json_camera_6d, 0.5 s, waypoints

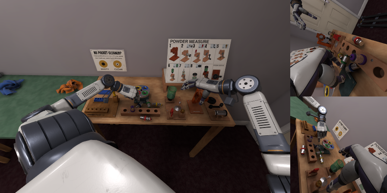R 242 -6 594, -26 48 84, -71 -68 18, 96, tips 15 -12 123, 21 106 124, 4 106 125, -13 107 122, -28 104 102. L -67 18 779, 28 37 89, -92 -15 36, 17, tips 15 -24 124, 15 -69 125, 6 -43 73, -10 -40 66, -21 -39 59. Base. Head 42 47. Camera 1484, 0 -69 -73
{"right": {"position": [0.242, -0.006, 0.594], "rotation": [-0.658, 0.549, -0.516, -0.708, -0.684, 0.175], "gripper": 0.096, "thumb": [0.015, -0.012, 0.123], "index": [0.021, 0.106, 0.124], "middle": [0.004, 0.106, 0.125], "ring": [-0.013, 0.107, 0.122], "little": [-0.028, 0.104, 0.102]}, "left": {"position": [-0.067, 0.018, 0.779], "rotation": [-0.261, 0.918, -0.298, -0.923, -0.146, 0.356], "gripper": 0.017, "thumb": [0.015, -0.024, 0.124], "index": [0.015, -0.069, 0.125], "middle": [0.006, -0.043, 0.073], "ring": [-0.010, -0.040, 0.066], "little": [-0.021, -0.039, 0.059]}, "base": [0.000, 0.000, 0.000], "head": [0.731, 0.816]}

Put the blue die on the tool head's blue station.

{"right": {"position": [0.242, -0.006, 0.594], "rotation": [-0.658, 0.549, -0.516, -0.708, -0.684, 0.175], "gripper": 0.096, "thumb": [0.015, -0.012, 0.123], "index": [0.021, 0.106, 0.124], "middle": [0.004, 0.106, 0.125], "ring": [-0.013, 0.107, 0.122], "little": [-0.028, 0.104, 0.102]}, "left": {"position": [-0.049, 0.037, 0.799], "rotation": [-0.401, 0.891, -0.215, -0.895, -0.331, 0.299], "gripper": 0.014, "thumb": [0.015, -0.024, 0.124], "index": [0.015, -0.068, 0.125], "middle": [0.006, -0.043, 0.075], "ring": [-0.011, -0.040, 0.066], "little": [-0.020, -0.039, 0.059]}, "base": [0.000, 0.000, 0.000], "head": [0.729, 0.816]}
